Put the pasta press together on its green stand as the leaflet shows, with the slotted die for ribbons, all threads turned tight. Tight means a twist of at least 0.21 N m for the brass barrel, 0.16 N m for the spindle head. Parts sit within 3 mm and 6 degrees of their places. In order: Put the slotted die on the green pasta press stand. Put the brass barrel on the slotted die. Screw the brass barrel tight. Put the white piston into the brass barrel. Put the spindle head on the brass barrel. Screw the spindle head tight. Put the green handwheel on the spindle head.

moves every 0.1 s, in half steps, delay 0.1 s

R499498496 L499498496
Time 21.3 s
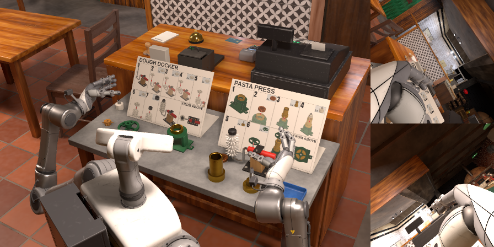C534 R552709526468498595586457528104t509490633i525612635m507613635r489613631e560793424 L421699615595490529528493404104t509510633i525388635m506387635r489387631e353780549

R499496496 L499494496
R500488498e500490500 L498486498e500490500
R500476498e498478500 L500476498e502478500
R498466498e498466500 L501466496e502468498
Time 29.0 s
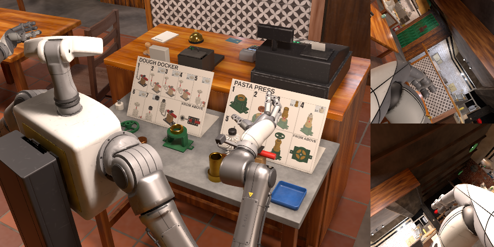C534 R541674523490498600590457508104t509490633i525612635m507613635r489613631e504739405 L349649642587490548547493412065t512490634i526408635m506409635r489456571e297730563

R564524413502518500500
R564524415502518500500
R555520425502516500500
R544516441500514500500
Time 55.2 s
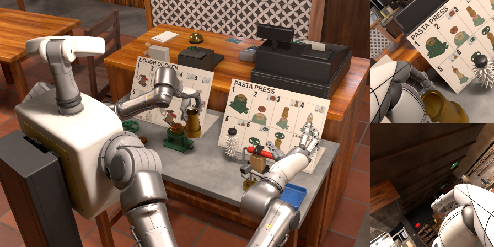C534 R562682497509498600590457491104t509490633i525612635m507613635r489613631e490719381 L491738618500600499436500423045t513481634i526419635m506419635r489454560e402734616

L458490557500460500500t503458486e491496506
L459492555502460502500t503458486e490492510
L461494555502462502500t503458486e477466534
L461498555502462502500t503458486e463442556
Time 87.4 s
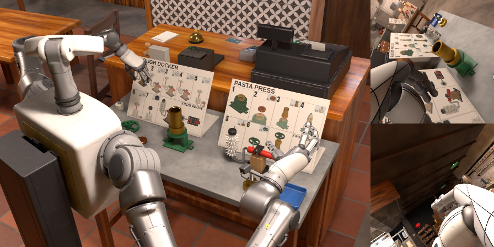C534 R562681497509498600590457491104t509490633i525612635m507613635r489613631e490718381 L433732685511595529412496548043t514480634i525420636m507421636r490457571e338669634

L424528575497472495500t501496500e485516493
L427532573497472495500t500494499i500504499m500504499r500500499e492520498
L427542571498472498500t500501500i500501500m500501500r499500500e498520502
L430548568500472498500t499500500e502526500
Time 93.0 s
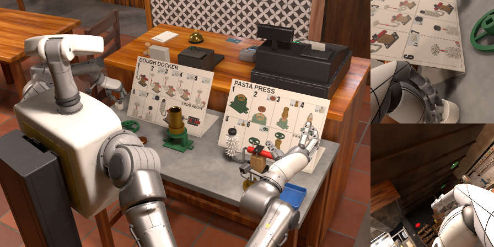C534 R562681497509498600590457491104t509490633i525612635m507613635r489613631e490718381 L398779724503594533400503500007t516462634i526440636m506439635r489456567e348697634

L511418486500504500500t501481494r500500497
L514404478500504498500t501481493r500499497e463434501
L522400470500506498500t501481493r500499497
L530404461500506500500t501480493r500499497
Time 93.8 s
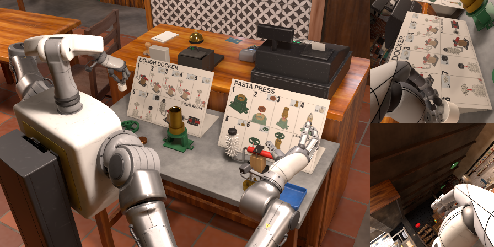C534 R562682497509498600590457491104t509490633i525612635m507613635r489613631e490718381 L410744712505594533400503506006t516463634i526440636m506440635r489455561e333673632

L558438434500506498500t501481493
L561444430500506498500t501481493e495466495
L563454429498506500500t501481493e502472498
L563460427498506500500t501481493
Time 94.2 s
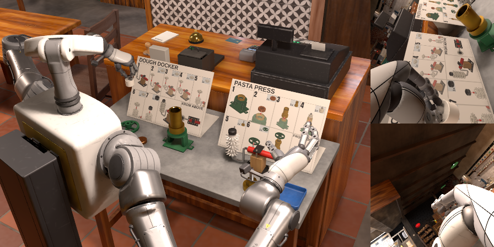C534 R562682497509498600590457491104t509490633i525612635m507613635r489613631e490718381 L422732698506594534401503510006t516462634i526440636m506440635r489453560e331665630

L566466425t500481493
L566470423500506498500t500481493
L566474421500506498500t500481493m500508496
L568480422500506498500t500481493
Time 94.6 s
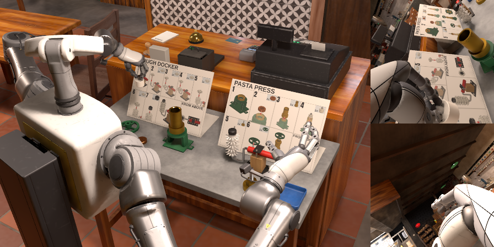C534 R562682497509498600590457491104t509490633i525612635m507613635r489613631e490719381 L436726682508594533401503514006t516462634i526440636m506440635r489453560e332662630

L568486422498506500500t500481493
L568490422498506500500t500481493
L568492422500506498500t500481493e539516518
Re502502502 L568498422500506498500t500481493i497512495e545522521
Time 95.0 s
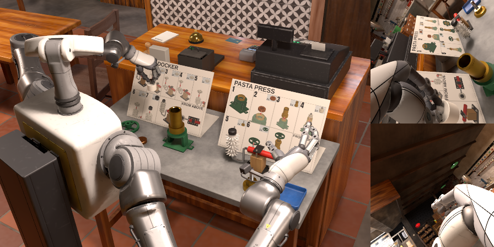C534 R562682497509498600590457491104t509490633i525612635m507613635r489613631e490719381 L452723666509594532402503518006t516462634i526440636m506440635r489453560e337665633

L567504419500506500500t500481493
L566508421498506500500t500481493
L561516426498506498500t500481493
L558520434500506498500t500481493
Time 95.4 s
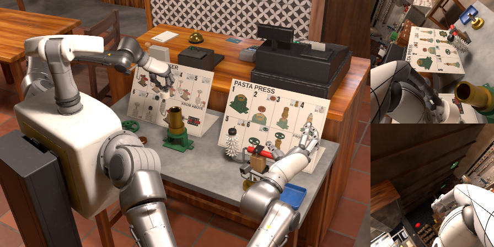C534 R562682497509498600590457491104t509490633i525612635m507613635r489613631e490719381 L466725650510594532402503522007t516463634i526440636m506440635r489453560e348671638

L541518449t500481493
L520508473t499481493
Lt499481493
Lt499481493
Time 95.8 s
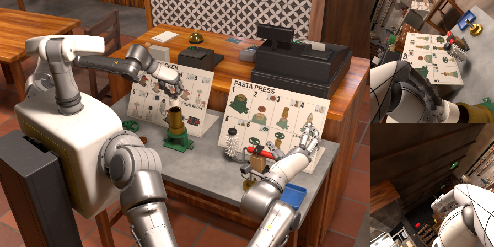C534 R562682497509498600590457491104t509490633i525612635m507613635r489613631e490719381 L474728641511594532403504523007t516463634i526440636m506440635r489453560e357678640

Lt499481493
Lt499481493
Lt499481493
L498498502t499481493
Lt499481493
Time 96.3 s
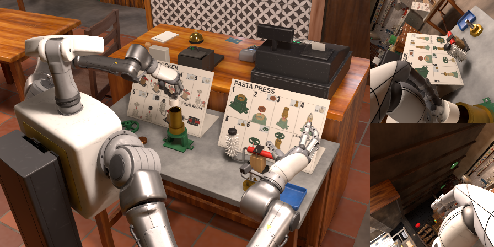C534 R562682497509498600590457491104t509490633i525612635m507613635r489613631e490718381 L474728641511594532403504524007t516463634i526440636m506440635r489453560e356678640

Lt499481493
L496498499t499481493
Lt499481493
L498502500t499481493
L500518502494500499500t498481493
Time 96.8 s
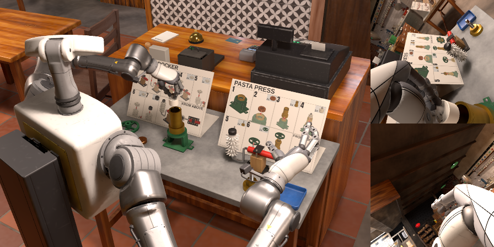C534 R562682497509498600590457491104t509490633i525612635m507613635r489613631e490718381 L474728642511594532403504524007t516463634i526440636m506440635r489453560e356678640

L501532506488500498500t498481493
L501532504t498481493
L500524502496500499500t498481493
L498518500t498481493m500507497
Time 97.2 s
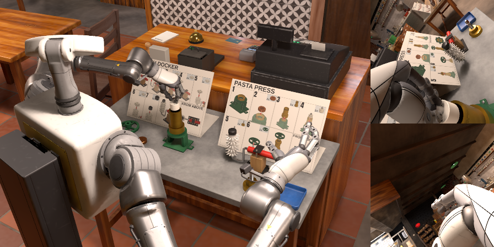C534 R562682497509498600590457491104t509490633i525612635m507613635r489613631e490718381 L474734642512596526403506523007t516463634i526440636m506440635r489453560e356680640

L496516499t498481493
L496520499t498481493
L498526500t498481493
L498528500t498481493
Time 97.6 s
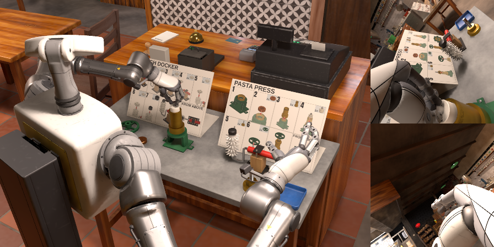C534 R562682497509498600590457491104t509490633i525612635m507613635r489613631e490718381 L474738643512596526403506523007t516463634i526440636m507440635r489453560e356683639

L498526500t498481493
L496516497t498481493
Lt498481493
L498498500t498481493
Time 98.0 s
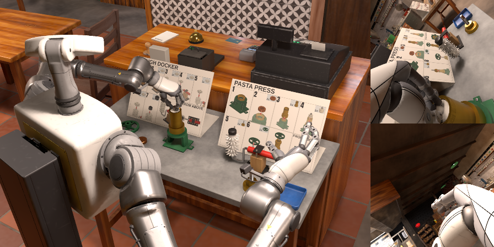C534 R562682497509498600590457491104t509490633i525612635m507613635r489613631e490718381 L474743642512596526403506523007t516463634i526440636m507440635r489453560e357687639

Lt497481493
Lt498486495i498509496m500506497
Lt499495499i499503499m500502499
L496500499t500501500i500499500m500499500
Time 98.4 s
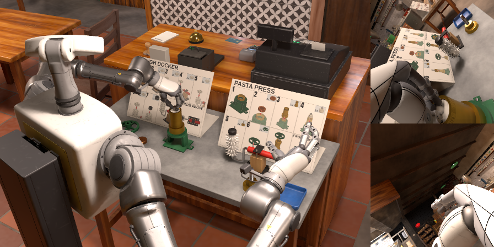C534 R562682497509498600590457491104t509490633i525612635m507613635r489613631e490718381 L474743643512596526403506523007t516463634i526440636m507440635r489453560e357687639

hold
Li500499500m500499500
Lt500501500m500499500
L498494498t500503500i499497500m500497500
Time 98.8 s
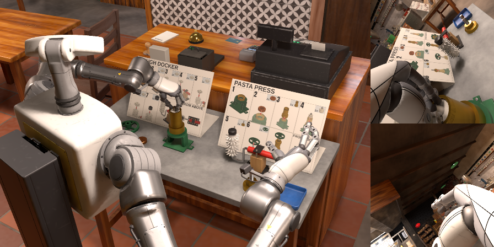C534 R562682497509498600590457491104t509490633i525612635m507613635r489613631e490718381 L474744643512596526403506523011t516465634i526438636m507438636r489453560e356687639

L501472496t499507499i500492499m500492499r500502503
L506450489500500498500t500501500i500496500m500497500r500501505
L527454465502500492500t500502500i500496500m500496500r500501506
L549472438501500486500t500502500i500497500m500497500r500501506
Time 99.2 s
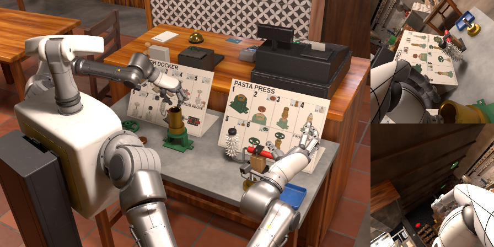C534 R562682497509498600590457491104t509490633i525612635m507613635r489613631e490718381 L476737641513596526403507523020t515469634i526432636m507432635r489454564e357684639

L564488425501502486500t499506500i500494500m500493500r500501505e555546501
L566496423500502488500t500502500i500498500m500498500r500502504
L566502423500502490500t499503500i500497500m500497500r500501503
L566506423500504492500t500502500
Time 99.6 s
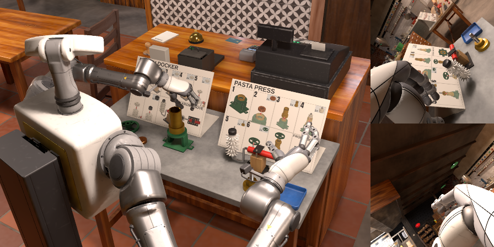C534 R562682497509498600590457491104t509490633i525612635m507613635r489613631e490718381 L490735626522594526404516524028t515472634i526428636m507428635r489456570e367692639

L566508423501504494500t499506500i500494500m500494500
L566510423501502494500t500502500i500498500m500498500
L566512425499502496500t499504500i500496500m500496500
L566514423
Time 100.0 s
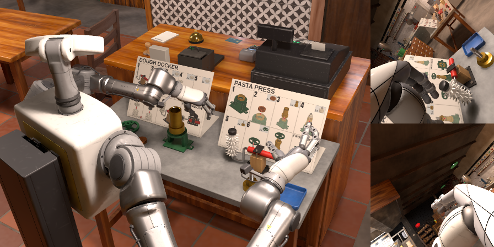C534 R562682497509498600590457491104t509490633i525612635m507613635r489613631e490718381 L505737610526593526405519526036t514476634i526424636m507424635r489456571e384704636

L566514425500502500500t499505500i500495500m500495500
L566516425500504500500t499507500i500493500m500493500e590520469
L566518425500504502500t498510500i500490500m500490500e589516464
L565518427499502504500t499507500m500493500e590514458
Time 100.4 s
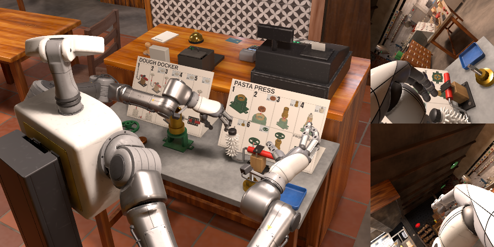C534 R562682497509498600590457491104t509490633i525612635m507613635r489613631e490719381 L520741594526593525406519528049t513482634i526418636m507417635r489456571e403710630

L563520427497502506500t500503500
L563524427498504508500
L565526427498504510500t500499500
L565528429498502512500
